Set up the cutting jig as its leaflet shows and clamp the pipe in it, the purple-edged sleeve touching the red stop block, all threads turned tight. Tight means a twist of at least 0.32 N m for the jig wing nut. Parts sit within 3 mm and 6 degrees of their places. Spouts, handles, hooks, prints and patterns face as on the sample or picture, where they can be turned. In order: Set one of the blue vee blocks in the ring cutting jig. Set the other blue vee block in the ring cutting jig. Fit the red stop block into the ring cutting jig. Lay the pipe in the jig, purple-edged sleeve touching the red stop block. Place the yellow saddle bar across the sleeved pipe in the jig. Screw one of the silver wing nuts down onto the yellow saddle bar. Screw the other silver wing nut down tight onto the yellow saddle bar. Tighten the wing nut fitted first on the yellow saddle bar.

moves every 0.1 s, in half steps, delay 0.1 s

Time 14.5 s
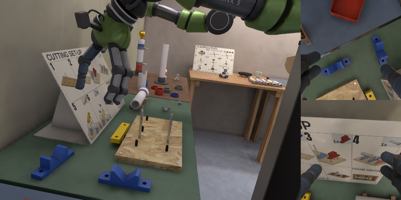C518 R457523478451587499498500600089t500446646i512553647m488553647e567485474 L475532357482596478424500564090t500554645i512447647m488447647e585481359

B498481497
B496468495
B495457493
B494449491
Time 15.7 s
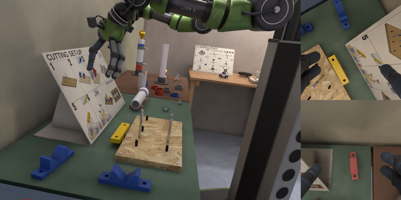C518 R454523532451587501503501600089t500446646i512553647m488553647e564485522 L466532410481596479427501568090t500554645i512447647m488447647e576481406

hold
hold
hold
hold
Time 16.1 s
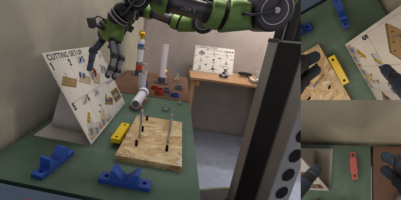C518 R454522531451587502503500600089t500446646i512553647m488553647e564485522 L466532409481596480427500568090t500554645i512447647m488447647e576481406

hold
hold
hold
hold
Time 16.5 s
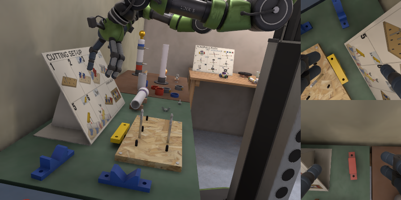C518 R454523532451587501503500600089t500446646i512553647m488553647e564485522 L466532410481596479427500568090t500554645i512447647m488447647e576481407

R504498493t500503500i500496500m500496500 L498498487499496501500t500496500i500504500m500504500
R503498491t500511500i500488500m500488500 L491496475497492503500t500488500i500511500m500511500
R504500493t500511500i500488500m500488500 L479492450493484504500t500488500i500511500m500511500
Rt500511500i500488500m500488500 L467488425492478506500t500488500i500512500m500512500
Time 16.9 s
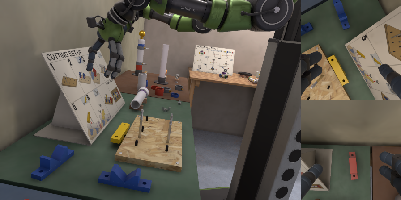C518 R454523531451587501503500600076t500453646i512546647m488546647e564485522 L465532408481596478425500567077t500547646i512453647m488453647e575480406

Rt500503500i500498500m500498500 L453484398487470507500t500497500i500502500m500502500
Rt500515498i500489499m500489499 L446482380485464510500t500485498i500511499m500511499
Rt500505500i500495500m500495500 L441482367482460510500t500496500i500505500m500505500
Rt500505499i500495499m500495499 L441480364482460510500t500499500i500501500m500501500
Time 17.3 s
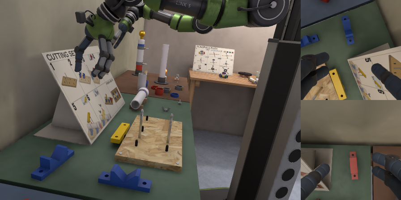C518 R454523531451587501503500600054t500465645i512536646m488536646e564485522 L458530392482593469416501554054t500535645i512463646m488463646e568476403

Rt500498500i500501500m500501500 L444480373482462510500t500503501i500501500m500501500
Rt500498500i500501500m500501500 L449482385485466510500i500501500m500501500
L461486413489474509500i500501500m500501500
L473488439492482506500
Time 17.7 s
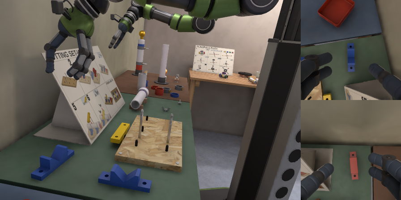C518 R454523531451587501503500600053t500465645i512534646m488534646e564485522 L450528374485590458407501537055t500536646i512464647m488464647e561471400

L486492465
L495494482497494503500
hold
hold
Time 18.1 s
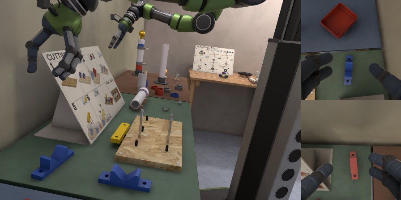C518 R454523531451587501503500600054t500464645i512535646m488535646e564485522 L446526366486588454404500529054t500536646i512465647m488465647e556467398

hold
hold
R501500499 L503502500
R501508499e494510500 L504510498e494506500
R501522499e494522500 L504522498e496520499
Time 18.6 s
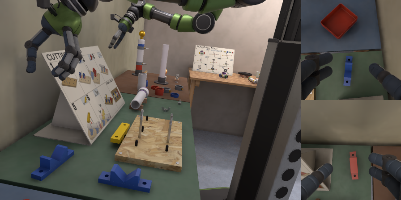C518 R454523531451587501503500600054t500464645i512535646m488535646e564485522 L446527366486588454404500529054t500536646i512465647m488465647e556467398

R503538500e496538502 L504538498e496536499
R503552500e497548500 L503552500e494544500
R503562500e497554500 L501564499e493548499
R501564499e497556500 L501564499e493550499
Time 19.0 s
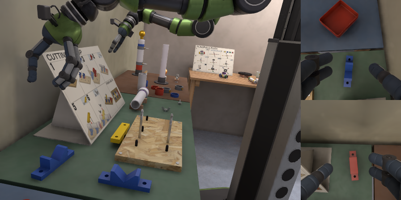C518 R454529531451587501503500600054t500464645i512535646m488535646e564490522 L446533366486588454404500529054t500536646i512465647m488465647e556472398

R501560499e497556500 L501560499e494552500
R501556499e497556500 L503556500e494554500
R503552500e496556502 L503554500e496554499
R503554500e496556502 L503554500e496554499
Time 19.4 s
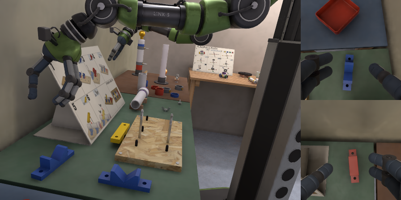C518 R454540531451587501503500600054t500464645i512535646m488535646e564501522 L446544366486588454404500529054t500536646i512465647m488465647e556483398

R503554500e497556500 L503556500e496554499
R503556500e497556500 L503556500e496554499
R501556499e497556500 L503556500e496554499
R503556497e497556500 L503554500e496554499
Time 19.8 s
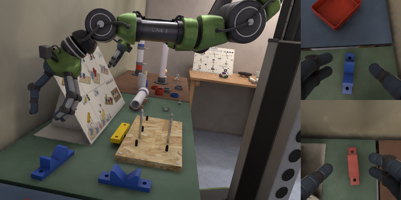C518 R454548531451587501503500600054t500464645i512535646m488535646e564507522 L446552366486588454404500529054t500536646i512465647m488465647e556490398

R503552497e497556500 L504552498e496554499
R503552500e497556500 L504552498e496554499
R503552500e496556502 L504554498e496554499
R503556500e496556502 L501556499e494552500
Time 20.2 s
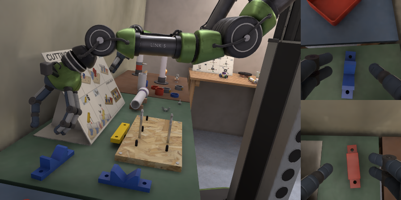C518 R454558531451587501503500600054t500464645i512535646m488535646e564519522 L446562366486588454404500529054t500536646i512465647m488465647e556501398

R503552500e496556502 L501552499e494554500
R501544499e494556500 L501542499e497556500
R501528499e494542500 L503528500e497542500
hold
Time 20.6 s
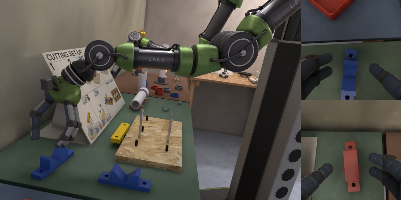C518 R454565531451587501503500600054t500464645i512535646m488535646e564525522 L446569366486588454404500529054t500536646i512465647m488465647e556508398

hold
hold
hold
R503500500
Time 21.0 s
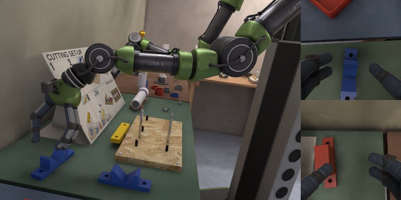C518 R454566531451587501503500600054t500464645i512535646m488535646e564528522 L446570366486588454404500529054t500536646i512465647m488465647e556511398

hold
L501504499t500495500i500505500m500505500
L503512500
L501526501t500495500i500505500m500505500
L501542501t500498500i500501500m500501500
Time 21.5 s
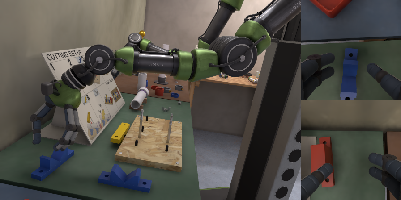C518 R454566531451587501503500600054t500464645i512535646m488535646e564528522 L446571366486588454404500529047t500532646i512468647m488468647e556511398

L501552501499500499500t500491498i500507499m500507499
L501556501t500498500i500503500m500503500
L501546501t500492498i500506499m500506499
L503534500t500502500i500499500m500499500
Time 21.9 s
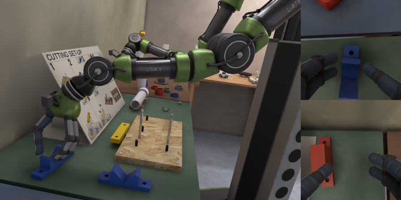C518 R454566531451587501503500600054t500464645i512535646m488535646e564528522 L446579366487587453404501529037t500527645i512473646m488473646e554509398

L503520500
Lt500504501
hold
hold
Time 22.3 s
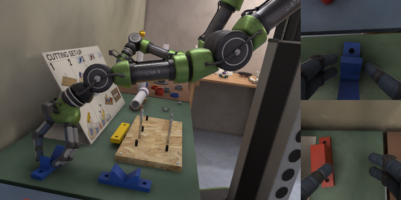C518 R454566531451587501503500600054t500464645i512535646m488535646e564528522 L446582367487587453404501529039t500528645i512472646m488472646e552507398

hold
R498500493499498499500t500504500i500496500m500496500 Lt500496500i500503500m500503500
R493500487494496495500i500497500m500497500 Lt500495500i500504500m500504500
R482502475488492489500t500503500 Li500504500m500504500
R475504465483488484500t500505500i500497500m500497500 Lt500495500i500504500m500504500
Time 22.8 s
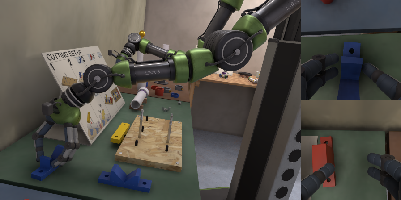C518 R454567530453588499502502600048t500467645i512532646m488532646e563528522 L446582367487587453404501529033t500525645i512475646m488475646e552507398

R469504457480486481500t500510498i500492499m500492499 Lt500496500i500504500m500504500
R467504453478484479500t500503500i500498500m500498500 Lt500495500i500504500m500504500
R472502460481486482500t500497500i500501500m500501500 L503494500t500501500i500501500m500504500
R482500469484490488500t500494501 L504486501t500497499i500502500m500502500
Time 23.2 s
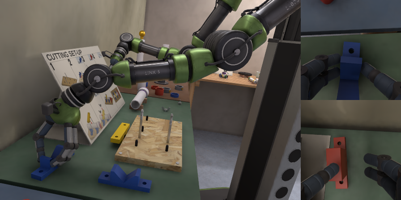C518 R449568523462592487495512599038t500473645i512528646m488528646e554524524 L446582367487587453404501529027t500522646i512478646m488478646e552507398

R490498482 L510472507500504503500t500490496i500506498m500506498
L519456518500510503500t500484494i500511497m500510497
R501498496 L535444539500520500500t500485494i500511496m500511496
L550438558500528500500t500485495i500512496m500512496
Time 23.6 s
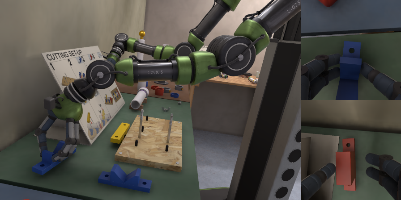C518 R447568520467592481493518598045t500468645i512530646m488530646e548521525 L447578368485587454405500531024t500520644i512478646m488479646e556510398

L566438576500538500500t500486495
L575440587500544500500
L579442594500548500500
L582442597500550500500
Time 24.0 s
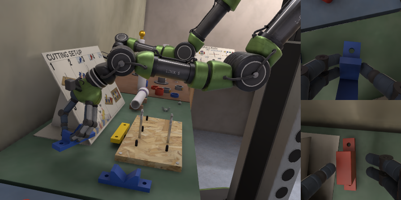C518 R447568520467592481493518598045t500468645i512530646m488530646e548521525 L456569380476587458413500550024t500519644i512479646m488479646e570520401

L582444599501550499500
L581446598501550499500
L581446598501550499500
L581446598500552500500
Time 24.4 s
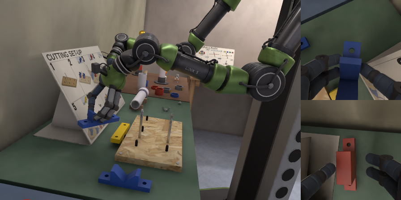C518 R447568520467592481493518598045t500468645i512530646m488530646e548521525 L468560396465587466430500571024t500519644i512479646m488479646e584527404

L581446598500552500500
L581446598501552499500
L581452592500550497500
L580462584500550497500
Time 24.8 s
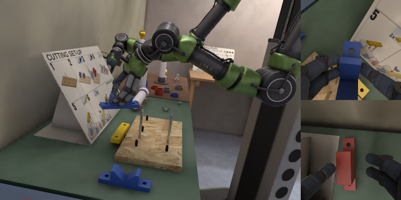C518 R447568520467592481493518598045t500468645i512530646m488530646e548521525 L482551413456587478455500589024t500519644i512479646m488479646e596531406

L581486566500550497500
L581512546501550499500
L581544522501550499500
L581566502501550499500
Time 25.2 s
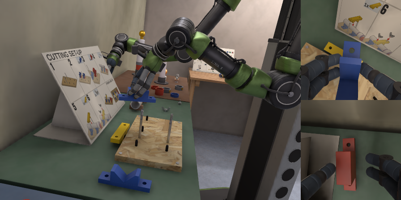C518 R447568520467592481493518598045t500468645i512530646m488530646e548521525 L492550422453587488477501597024t500519644i512479646m488479646e602532406

L580582491501550499500
L577586485501546499500
L565582487500540500500
L552572489500530500500
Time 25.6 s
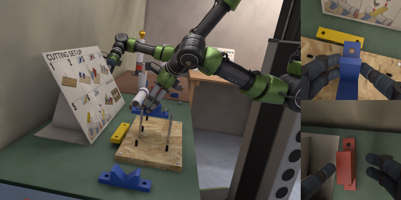C518 R447568520467592481493518598045t500468645i512530646m488530646e548521525 L504563421452588501503500600024t500519644i512479646m488479646e614533405

L534554493500520500500
L520538497m500513495
hold
L506510497
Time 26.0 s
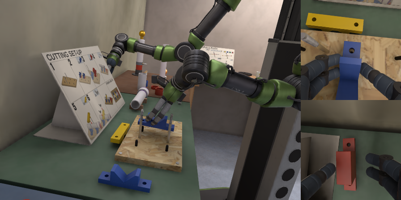C518 R447568520467592481493518598045t500468645i512530646m488530646e548521525 L509571421452587507514500599024t500520644i512479646m488479646e619533406

hold
hold
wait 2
Lt500487496
hold
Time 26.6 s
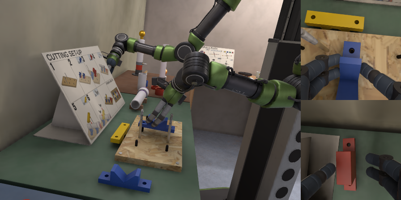C518 R447568520467592481493518598045t500468645i512530646m488530646e548521525 L510572420452588507514500599024t500520644i512479646m488479646e620533406

R501498501
hold
hold
hold
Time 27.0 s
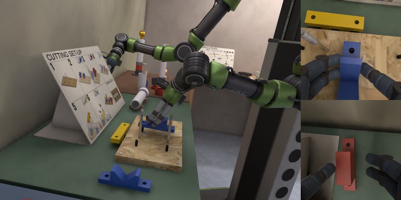C518 R447568520467592481493518598045t500468645i512530646m488530646e548521525 L510572420452588507514500599024t500520645i512479646m488479646e620533406

L500500500499502499500
L499502501497502497500
L499506504496500496500
L499512504496500496500
L500518503
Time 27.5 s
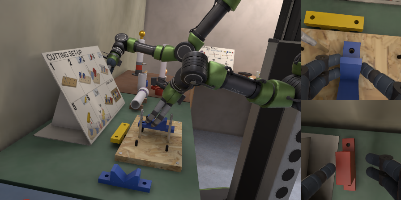C518 R447568520467592481493518598045t500468645i512530646m488530646e548521525 L509572421453588506515501599024t500520645i512479646m488479646e619533405

L501524501
L503526500
L501522499
L501514499
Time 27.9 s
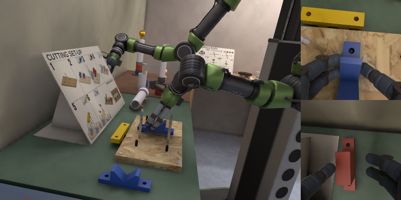C518 R447568520467592481493518598045t500468645i512530646m488530646e548521525 L509576421454589505515502599024t500520645i512479646m488479646e618533405

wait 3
Lt500493498i500506498m500506498
Lt500501500i500501500m500501500
L503494500t500502500i500499500m500499500
L503486497t500503500i500497500m500497500
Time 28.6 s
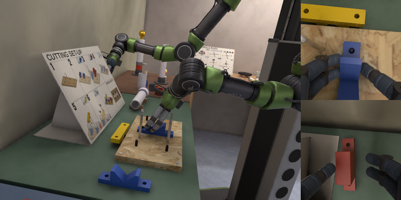C518 R447568520467592481493518598045t500468645i512530646m488530646e548521525 L509578421454589505515502599026t500521645i512478646m488478646e618533405

L503472491t500503500i500496500m500496500
L501458482t500508500i500492500m500492500
L499450458t500508500
L499448431
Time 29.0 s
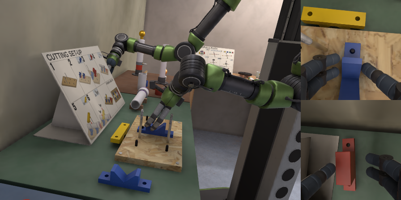C518 R447568520467592481493518598045t500468645i512530646m488530646e547521525 L509575420454589505515502599034t500526645i512474646m488474646e618533405

L498454400503500500500
L496464376
L492474363501500501500
L485482359501500501500
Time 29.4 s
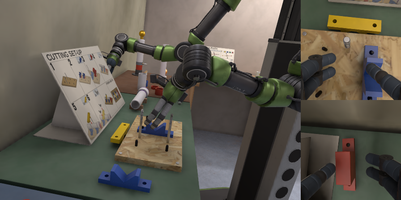C518 R447568520467592481493518598045t500468645i512530646m488530646e548521525 L509567407454589506515501599045t500532645i512469646m488470646e615533405

L472492361
L455502364501500501500
L442512369
L433518373500500503500
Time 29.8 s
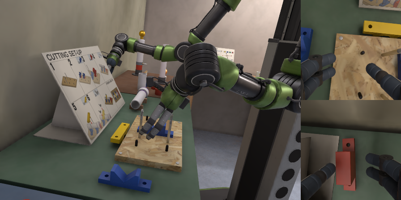C518 R447568520467592481493518598045t500468645i512530646m488530646e548521525 L505566385453588507516500599045t500532645i512469646m488470646e605532400

L434520383
L439518396500500503500
L452514419
L467508444
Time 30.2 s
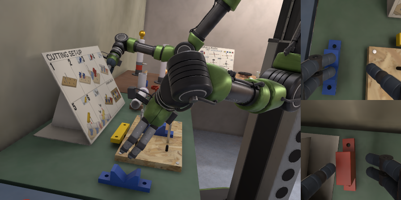C518 R447568520467592481493518598045t500468645i512530646m488530646e548521525 L494569367452588508516500599045t500532645i512469646m488470646e592528390

L483504468500500500500
L492500485
hold
hold
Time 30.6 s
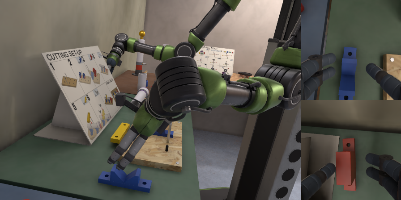C518 R447568520467592481493518598045t500468645i512530646m488530646e548521525 L490570359452587508516499599045t500532645i512469646m488470646e586526385

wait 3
L500500503
hold
hold
L501498501
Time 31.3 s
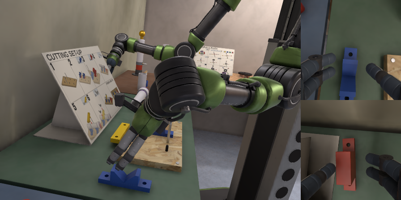C518 R447568520467592481493518598045t500468645i512530646m488530646e548521525 L489570359452587508516500599045t500532645i512469646m488470646e586526385

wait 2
L503506500t500499500i500501500m500501500
L503516500t500494499i500505499m500505499
L503534500t500498500i500501500m500501500
L503546497499500501500t500493498i500506499m500506499
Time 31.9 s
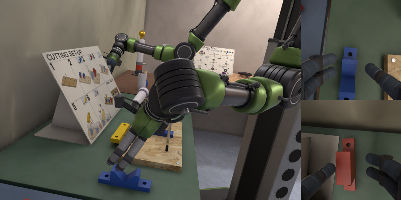C518 R447568520467592481493518598045t500468645i512530646m488530646e548521525 L489572360452588508516499599040t500529645i512472646m488472646e586526385

L503552497t500499500i500501500m500501500
L504550498t500493499i500505500m500505500
L503540500t500503502i500498501m500498501
L503528500
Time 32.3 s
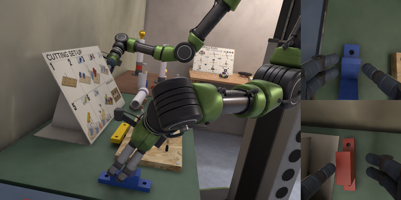C518 R447568520467592481493518598045t500468645i512530646m488530646e548521525 L490579359452587508516500599032t500524644i512475646m488475646e586526385

hold
hold
Lt500501500
hold
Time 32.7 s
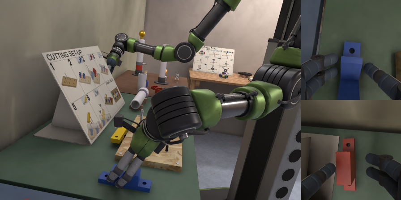C518 R447568520467592481493518598045t500468645i512530646m488530646e548521525 L490582359452587508516500599040t500529646i512472646m488472646e586526385

hold
Lt500494500i500505500m500505500
L501498501500502500500
Lm500505500
L501498501500500500500t500494500i500505500m500505500
Lt500494500i500505500m500505500
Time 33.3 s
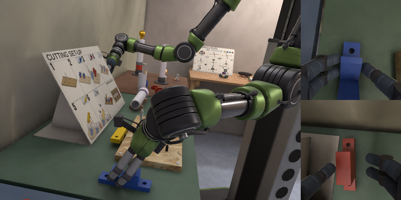C518 R447568520467592481493518598045t500468645i512530646m488530646e548521525 L490582359452587508517500599029t500523646i512477646m488477646e586526385

Lt500499500m500501500
L503494500t500496498i500502499m500503499
L501488501t500490496i500507498m500508498
L506474511t500483493i500511496m500512496
L514462526i500512496m500513496
